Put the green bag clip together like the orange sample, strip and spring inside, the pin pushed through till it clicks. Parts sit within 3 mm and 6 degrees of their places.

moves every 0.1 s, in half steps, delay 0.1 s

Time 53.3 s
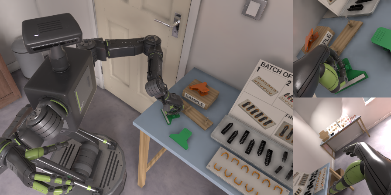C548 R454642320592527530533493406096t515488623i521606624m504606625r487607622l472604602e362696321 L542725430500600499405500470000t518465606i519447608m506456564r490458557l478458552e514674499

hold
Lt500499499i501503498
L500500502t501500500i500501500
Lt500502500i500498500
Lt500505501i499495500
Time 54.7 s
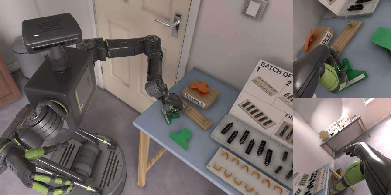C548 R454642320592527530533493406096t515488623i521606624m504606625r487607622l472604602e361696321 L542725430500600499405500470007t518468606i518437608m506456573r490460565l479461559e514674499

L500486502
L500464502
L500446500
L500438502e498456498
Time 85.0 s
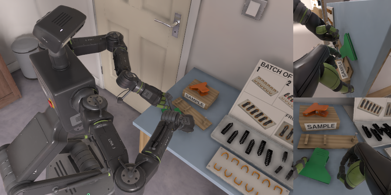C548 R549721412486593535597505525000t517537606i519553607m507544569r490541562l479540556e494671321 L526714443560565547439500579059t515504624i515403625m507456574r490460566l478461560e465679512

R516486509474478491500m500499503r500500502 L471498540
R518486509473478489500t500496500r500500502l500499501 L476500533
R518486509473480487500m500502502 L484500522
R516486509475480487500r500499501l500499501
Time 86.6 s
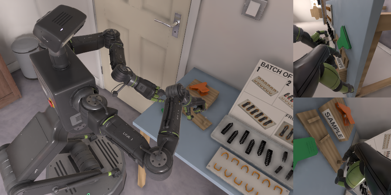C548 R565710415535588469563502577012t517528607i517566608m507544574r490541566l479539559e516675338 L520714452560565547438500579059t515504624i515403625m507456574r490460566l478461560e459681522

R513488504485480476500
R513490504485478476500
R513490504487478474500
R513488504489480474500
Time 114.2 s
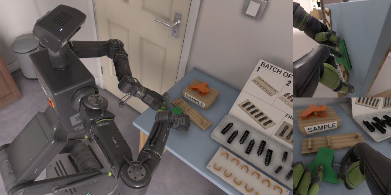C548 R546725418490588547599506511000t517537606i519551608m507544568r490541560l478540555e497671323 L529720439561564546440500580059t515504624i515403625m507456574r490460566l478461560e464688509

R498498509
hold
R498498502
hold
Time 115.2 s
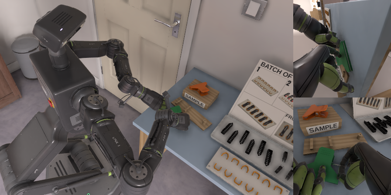C548 R546725419490588547599505511000t517537606i519551608m507544568r490541560l478540555e498671324 L529720439561564546440500580059t515504624i515403625m507456574r490460566l478461560e464688509

hold
hold
hold
R498498502499502504500 L498500500
R498498500496504509500
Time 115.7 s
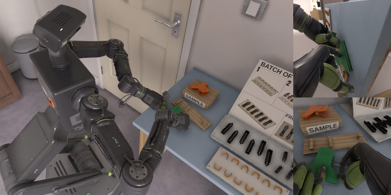C548 R546725419490588547599506511000t517537606i519551608m507544568r490541560l478540555e498671324 L529720439561564546440500580059t515504624i515403625m507456574r490460566l478461560e464688509

R498498500494506511500 L498502500
R498498500493506514500
R498498500493506516500 L498502502i500500501
R500496500495508515500 Li501500501
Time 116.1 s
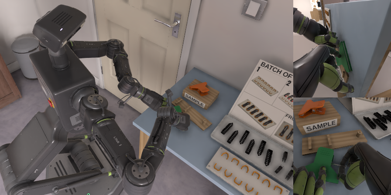C548 R545725419484588544599515507000t517537606i519551608m507544568r490541560l478540555e501672325 L529720439561564546440501580059t515504624i514403625m507456574r490460566l478461560e464689509

R498498500495506513500
R498498500496504511500
R498498502497502507500
Li502500500
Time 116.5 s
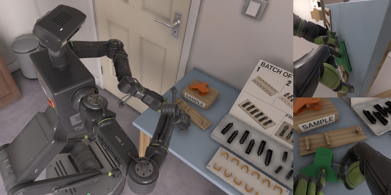C548 R545725419477588542597525502000t517537606i519551608m507544568r490541560l478540555e504673327 L529720439561564546440501580059t515504624i514403626m507456574r490460566l478461560e464689509

hold
hold
Li503501500
hold
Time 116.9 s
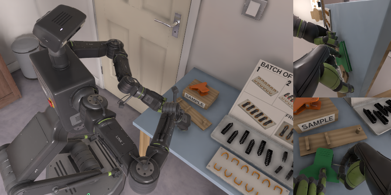C548 R545725419476588542597526501000t517537606i519551608m507544568r490541560l478540555e504673328 L529720439562564546440501580059t515504624i514402625m507456574r490460566l478461560e464689509

hold
hold
Li502501501
hold
hold
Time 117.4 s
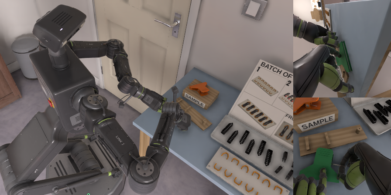C548 R545725419476588542597526501000t517537606i519551608m507544568r490541560l478540555e504673327 L529720439562564546440501580059t515504624i515403625m507456574r490460566l478461560e464689509

hold
hold
hold
hold
hold
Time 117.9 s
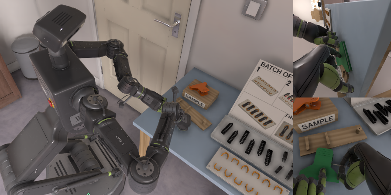C548 R545725419476588542597526501000t517537606i519551608m507544568r490541560l478540555e504673328 L529720439562564546440501580059t515504624i515403626m507456574r490460566l478461560e464689509

hold
hold
hold
hold
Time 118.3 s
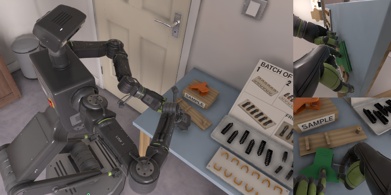C548 R545725419476588542597526501000t517537606i519551608m507544568r490541560l478540555e504673327 L529720439562564546440501580059t515504624i515403626m507456574r490460566l478461560e464689509

hold
hold
hold
hold
hold
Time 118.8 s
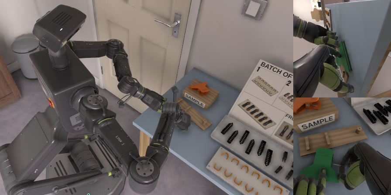C548 R545725419476588542597526501000t517537606i519551608m507544568r490541560l478540555e504673328 L529720439562564546440501580059t515504624i515403626m507456574r490460566l478461560e464689509

hold
R500498502
hold
R501498504 L500502502
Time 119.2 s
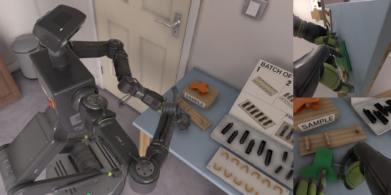C548 R545725419476588542597526501000t517537606i519551608m507544568r490541560l478540555e504673328 L529720439562564546440501580059t515504624i515403626m507456574r490460566l478461560e464689509

R499498506
R499498506 Li503500500
R497500507
hold
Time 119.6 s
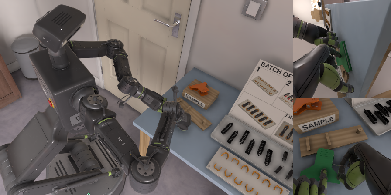C548 R545725420476588542597526501000t517537606i519551608m507544568r490541560l478540555e505673328 L529720439562564546440501580059t515504624i515403626m507456574r490460566l478461560e464689509

hold
hold
Li502500500
hold
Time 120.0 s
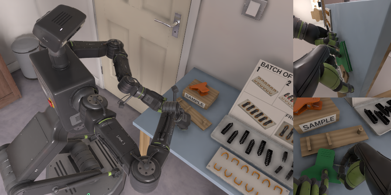C548 R545725420476588542597526501000t517537606i519551608m507544568r490541560l478540555e505673328 L529720439562564546440501580059t515504624i515403625m507456574r490460566l478461560e464689509

hold
hold
hold
hold
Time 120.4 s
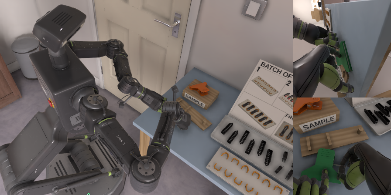C548 R545725420476588542597526501000t517537606i519551608m507544568r490541560l478540555e505673328 L529720439562564546440501580059t515504624i515403625m507456574r490460566l478461560e464689509

hold
hold
hold
R499498504
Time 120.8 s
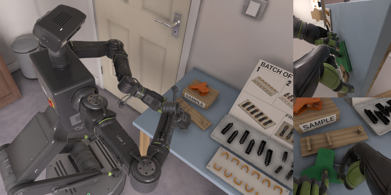C548 R545725420476588542597526501000t517537606i519551608m507544568r490541560l478540555e505673328 L529720439562564546440501580059t515504624i515403625m507456574r490460566l478461560e464689509

R499498506 Li501501501
R500498508
R499498506
R499498506
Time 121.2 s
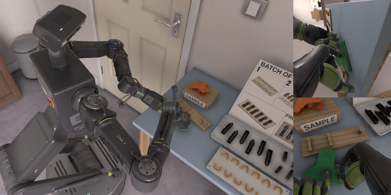C548 R545725421476588542597526501000t517537606i519551608m507544568r490541560l478540555e506673329 L529720439562564546440501580059t515504624i515403626m507456574r490460566l478461560e464689509

Li502500500
R499498504
hold
hold
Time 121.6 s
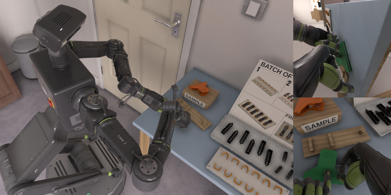C548 R545725422476588542597526501000t517537606i519551608m507544568r490541560l478540555e507674330 L529720439562564546440501580059t515504624i515403626m507456574r490460566l478461560e464689509

hold
hold
hold
hold
hold
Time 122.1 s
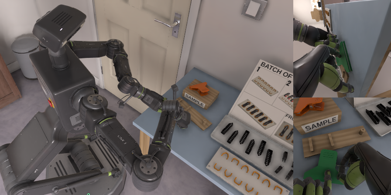C548 R545725422476588542597526501000t517537606i519551608m507544568r490541560l478540555e507674330 L529720439562564546440501580059t515504624i515403625m507456574r490460566l478461560e464689509

hold
hold
hold
hold
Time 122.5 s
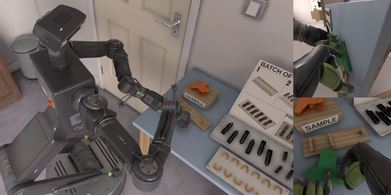C548 R545725422476588542597526501000t517537606i519551608m507544568r490541560l478540555e507674330 L529720439562564546440501580059t515504624i515403625m507456574r490460566l478461560e464689509

hold
hold
hold
hold
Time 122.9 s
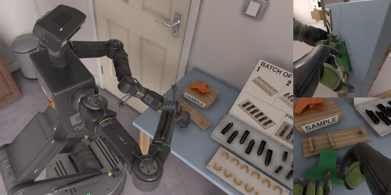C548 R545725422476588542597526501000t517537606i519551608m507544568r490541560l478540555e507674330 L529720439562564546440501580059t515504624i515403625m507456574r490460566l478461560e464689509

hold
hold
Li503500500
hold
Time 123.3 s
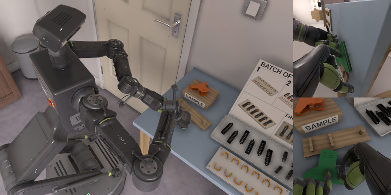C548 R545725422476588542597526501000t517537606i519551608m507544568r490541560l478540555e507674330 L529720439562564546440501580059t515504624i515403625m507456574r490460566l478461560e464689509

hold
hold
hold
hold
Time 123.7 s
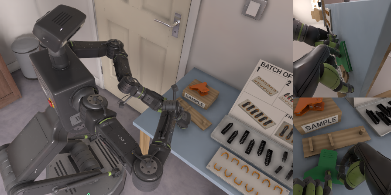C548 R545725422476588542597526501000t517537606i519551608m507544568r490541560l478540555e507674330 L529720439562564546440501580059t515504624i515403625m507456574r490460566l478461560e464689509

hold
hold
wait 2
Li502500501
hold
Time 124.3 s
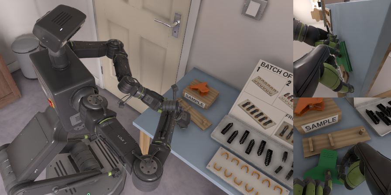C548 R545725422476588542597526501000t517537606i519551608m507544568r490541560l478540555e507674330 L529720439562564546440501580059t515504624i515403625m507456574r490460566l478461560e464689509

hold
hold
hold
hold
hold
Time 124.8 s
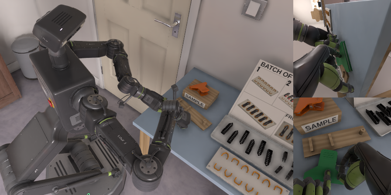C548 R545725422476588542597526501000t517537606i519551608m507544568r490541560l478540555e507674330 L529720439562564546440501580059t515504624i515403626m507456574r490460566l478461560e464689509

Li502499499
hold
hold
hold
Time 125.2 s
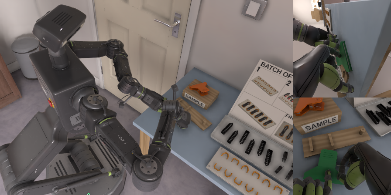C548 R545725422476588542597526501000t517537606i519551608m507544568r490541560l478540555e507674330 L529720439562564546440501580059t515504624i515402625m507456574r490460566l478461560e464689509

hold
hold
hold
Li501500501
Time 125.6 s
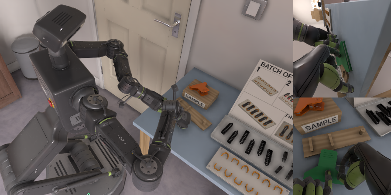C548 R545725422476588542597526501000t517537606i519551608m507544568r490541560l478540555e507674330 L529720439562564546440501580060t515504624i515402625m507456574r490460566l478461560e464689509

hold
hold
hold
Li502500500
hold
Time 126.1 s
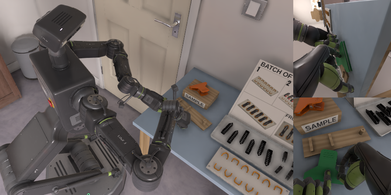C548 R545725422476588542597526501000t517537606i519551608m507544568r490541560l478540555e507674330 L529720439562564546440501580059t515504624i515403626m507456574r490460566l478461560e464689509

hold
hold
hold
hold
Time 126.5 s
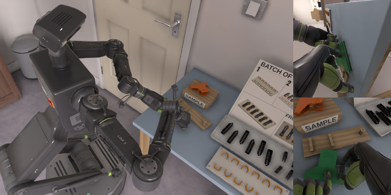C548 R545725422476588542597526501000t517537606i519551608m507544568r490541560l478540555e507674330 L529720439562564546440501580059t515504624i515403625m507456574r490460566l478461560e464689509

hold
hold
hold
hold
Li502500500
